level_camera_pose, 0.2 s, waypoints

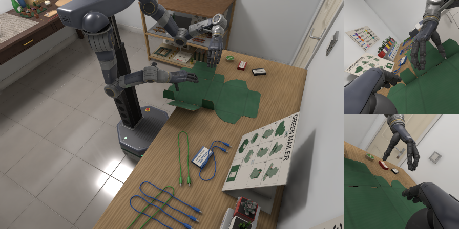R 43 771 849, 42 90 14, 86 -44 26, 96, tips 15 -12 123, 21 106 124, 4 106 125, -13 107 122, -28 104 102. L 187 718 963, -7 93 -37, 24 38 89, 96, tips 15 12 123, 21 -106 124, 4 -107 125, -13 -107 122, -28 -104 102. Base. Camera 848, -4 77 63, 100 5 0
R511693462542590514586456526096t500500500i500500500m500500500r500500500l500500500 L547679491493593463524538589096t500500500i500500500m500500500r500500500l500500500 B500500500

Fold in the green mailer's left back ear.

R511694462542590513586456527096 L556677501491579439514562577096 B501501500
